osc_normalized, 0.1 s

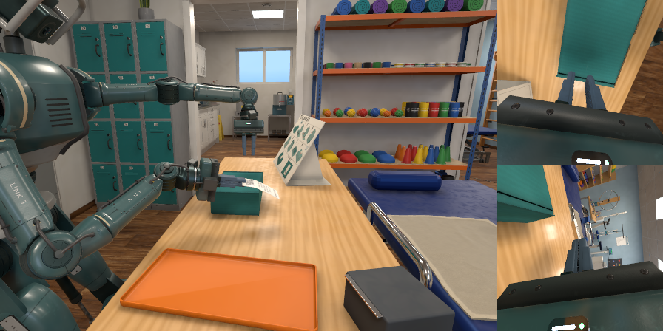R 563 -37 134, 98 12 -17, 17 -2 99, 0. L 634 240 160, -5 -20 -98, -96 27 -1, 20. Base. Camera 453 -822 386, 16 96 -25, 99 -17 -1

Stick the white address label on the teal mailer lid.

[-0.017, 0.098, -0.001, -0.004, 0.000, -0.014, 0.92, 0.000, 0.000, 0.000, 0.000, 0.000, 0.000, 0.64, 0.000, 0.000, 0.000]
